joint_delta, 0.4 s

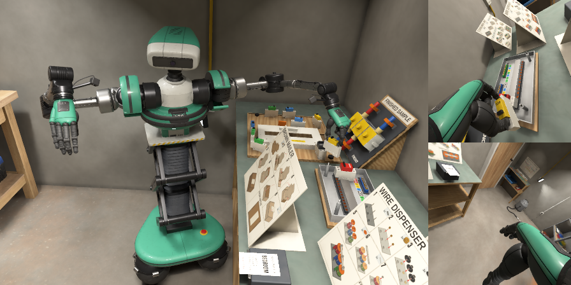R joints 39 86 7 112 87 -93 21, 430 -407 310, 0 0 -100, 100 0 0, 96, tips 15 -12 123, 21 106 124, 4 106 125, -13 107 122, -28 104 102. L joints 92 98 -72 88 89 -65 4, 454 603 188, 1 -2 -100, -97 -23 0, 25, tips 15 -19 124, 15 -74 125, 7 -45 63, -10 -43 56, -22 -42 51. Torso joints 233. Base. Camera 1424 -246 826, -83 27 -49, 29 96 3

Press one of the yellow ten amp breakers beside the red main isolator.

R499498502500499498500500 L486323538405198367935485t501482496i502518496m500501500r500500500l501501500 B500500500
